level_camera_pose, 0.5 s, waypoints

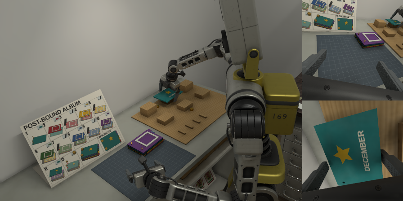R 26 916 1589, -20 96 19, 70 28 -66, 110. L -105 847 900, -33 37 87, 94 0 35, 110. Base. Camera 973, -4 51 86, 100 8 0
R507729647480596519570528434110 L474712475467537587594500535110 B500500500

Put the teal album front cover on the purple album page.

R506730648481597518569526433110
